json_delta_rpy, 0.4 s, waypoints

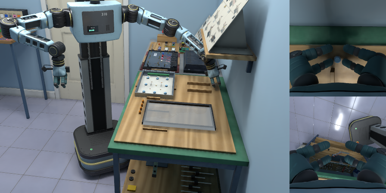R 372 -289 111, -1 -1 -100, -97 26 0, 28, tips 19 -22 109, 19 22 109, -19 23 109, -19 -23 109. L 511 666 20, 20 35 -92, 86 -50 0, 19, tips 19 18 109, 19 -17 109, -19 -18 109, -19 17 109. Base. Camera 1775 -388 777, -81 35 -47, 38 92 2

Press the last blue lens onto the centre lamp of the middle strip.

{"right": {"position": {"x": 0.3, "y": -0.5, "z": 0.0}, "rotation": {"roll": 0.0, "pitch": -0.1, "yaw": 0.0}, "thumb": {"thumb_x": 0.0, "thumb_y": 0.0, "thumb_z": -0.1}, "index": {"index_x": 0.0, "index_y": -0.3, "index_z": -0.2}, "middle": {"middle_x": 0.0, "middle_y": 0.5, "middle_z": 0.6}, "ring": {"ring_x": 0.0, "ring_y": -0.8, "ring_z": -0.3}}, "left": {"position": {"x": 0.0, "y": 0.0, "z": -2.0}, "rotation": {"roll": 0.6, "pitch": 0.2, "yaw": 0.0}, "grip": 0.07, "thumb": {"thumb_x": 0.0, "thumb_y": -7.0, "thumb_z": 0.1}, "index": {"index_x": 0.0, "index_y": 6.4, "index_z": 0.0}, "middle": {"middle_x": 0.0, "middle_y": 6.7, "middle_z": 0.0}, "ring": {"ring_x": 0.0, "ring_y": -6.7, "ring_z": 0.0}}, "base": {"forward": -0.2, "left": 0.2, "turn_left": 0.0}}
